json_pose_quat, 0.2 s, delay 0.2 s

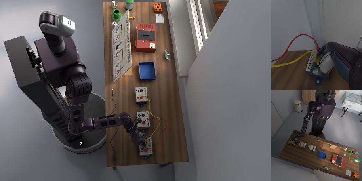R 311 -457 72, 66 -38 -64, -51 -86 -3, 13, tips 14 21 91, 15 56 92, 5 37 57, -9 36 50, -18 34 45. Base. Camera 57 -622 1503, 22 31 -92, 90 -43 7
{"arm": {"position": [0.311, -0.457, 0.072], "rotation": [0.101, 0.872, -0.247, 0.409], "gripper": 0.013, "thumb": [0.014, 0.021, 0.091], "index": [0.015, 0.056, 0.092], "middle": [0.005, 0.037, 0.057], "ring": [-0.009, 0.036, 0.050], "little": [-0.018, 0.034, 0.045]}, "base": [0.000, 0.000, 0.000]}

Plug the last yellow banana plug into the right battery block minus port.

{"arm": {"position": [0.311, -0.457, 0.083], "gripper": 0.011, "thumb": [0.015, 0.022, 0.091], "index": [0.014, 0.056, 0.092], "middle": [0.005, 0.037, 0.062], "ring": [-0.009, 0.034, 0.054], "little": [-0.017, 0.033, 0.049]}}
